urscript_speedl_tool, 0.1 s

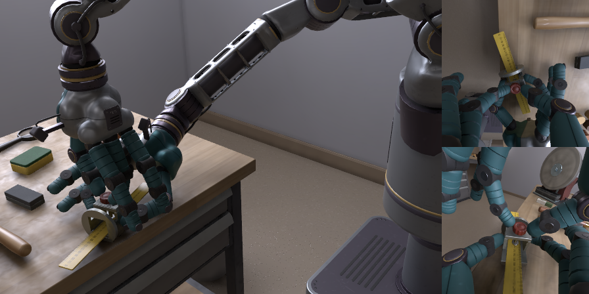R -263 585 813, -42 34 -84, -91 -20 37, 56, tips 0 -42 221, 37 125 232, 0 42 226, -37 125 232. L -264 524 815, 0 100 -1, -75 1 66, 25, tips 0 28 231, 37 -138 225, 0 -26 234, -37 -138 225. Camera 1423, -2 47 88, 100 5 0

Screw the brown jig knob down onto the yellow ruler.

speedl(in_tool([0.000, -0.001, 0.001, 0.00, 0.00, 0.00]), a=5) # right
rq_move(204) # right
set_thumb([0.000, 0.000, 0.000]) # right
set_index([0.000, 0.000, 0.000]) # right
set_middle([0.000, 0.000, 0.000]) # right
set_ring([0.000, 0.000, 0.000]) # right
speedl(in_tool([0.001, -0.005, 0.002, -0.01, 0.01, 1.81]), a=5) # left
rq_move(241) # left
set_thumb([0.000, 0.000, 0.000]) # left
set_index([0.000, 0.000, 0.000]) # left
set_middle([0.000, -0.014, 0.008]) # left
set_ring([0.000, 0.000, 0.000]) # left
